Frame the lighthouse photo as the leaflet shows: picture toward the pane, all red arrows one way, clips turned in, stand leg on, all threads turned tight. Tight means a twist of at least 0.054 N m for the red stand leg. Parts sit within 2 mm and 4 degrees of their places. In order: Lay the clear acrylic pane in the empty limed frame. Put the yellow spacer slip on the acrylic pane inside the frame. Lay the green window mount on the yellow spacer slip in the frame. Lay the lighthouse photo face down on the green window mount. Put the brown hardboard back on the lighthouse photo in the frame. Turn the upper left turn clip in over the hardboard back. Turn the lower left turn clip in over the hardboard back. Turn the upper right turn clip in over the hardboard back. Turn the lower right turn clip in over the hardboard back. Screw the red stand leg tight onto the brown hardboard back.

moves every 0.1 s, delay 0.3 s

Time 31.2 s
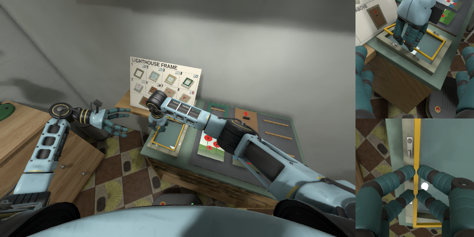C553 R472636338489599508594513469000t519494630i519510631m481509631r481493631e545583295 L438611330589544512521484403112t519566631i519434631m481434631r481566631e394599248

R502505498498500501500
R501507499
R501507500497500501500t500509496i500483492m500483492r500516492
R501505500498500501500t500503499i500494498m500494498r500506498
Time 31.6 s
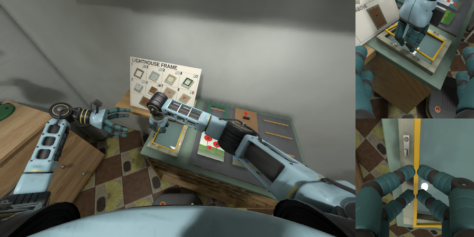C553 R473637337489599509594513469000t519494630i519510631m481509631r481493631e546584295 L438611330589544512521484403112t519566631i519434631m481434631r481566631e394599248

Rt500499500i500501500m500501500r500499500
Rt500497500i500503500m500503500r500497500
Rt500495500i500505500m500505500r500495500
Rt500487499i500512499m500511499r500488499
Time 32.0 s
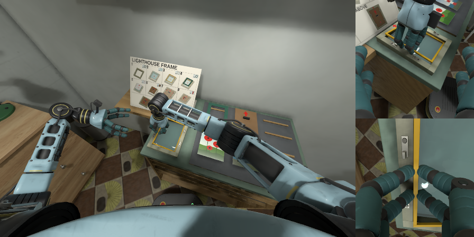C553 R473640338488599505594513468002t519493631i519511631m481510631r481492631e545585294 L438611330589544512521484403112t519566631i519434631m481434631r481566631e394599248

Rt500489500i500509500m500509500r500489500
Rt500493500i500504500m500505500r500493500
hold
hold
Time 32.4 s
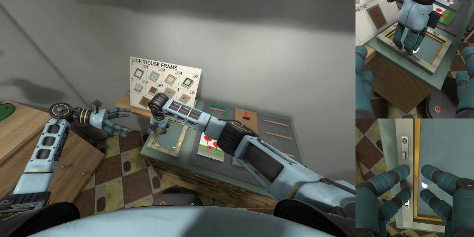C553 R472640338487599505594514468018t519484631i519518631m481517631r481485631e545585294 L438611330589544512521484403112t519566631i519434631m481434631r481566631e394599248

hold
hold
hold
R502499498
R503499498
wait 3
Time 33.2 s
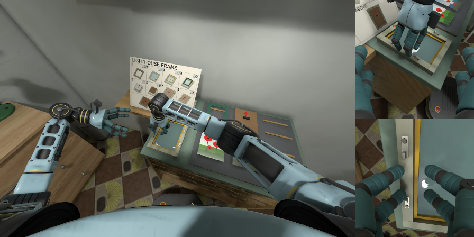C553 R473640338487599505594514468024t519480631i519520631m481520631r481480631e545585294 L438611330589544512521484403112t519566631i519434631m481434631r481566631e394599248

R502493500t500494500i500506500m500506500r500493500
R505484500501500502500t500482500i500518500m500518500r500481500
R511469501504500506500t500471500i500529500m500529500r500471500
R519457503509500513500t500464500i500537500m500537500r500464500e541505501
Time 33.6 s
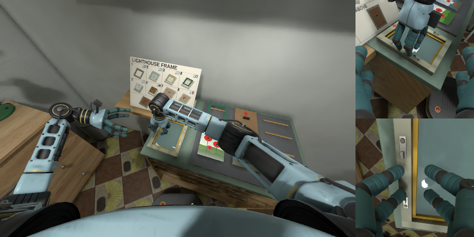C553 R473640337487599505594514468024t519480631i519520631m481520631r481480631e545585294 L438611330589544512521484403112t519566631i519434631m481434631r481566631e394599248

R531449505516500524500t500465496i500539495m500540495r500461495e567514491
R542447507523500534500t500470492i500533492m500533492r500467492e588522474
R552452508527500540500m500521492r500479492
R558459509529500542500
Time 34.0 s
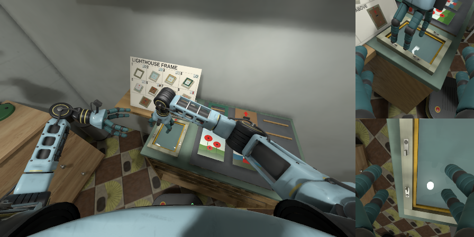C553 R477629338478597512592525470089t519446632i519551632m481551632r481449632e553585295 L438611330589543512521484403112t519566631i519434631m481434631r481566631e394599247

R565467512525500535500
R572474514519500526500
R577483518511500514500
R579492520504501503500
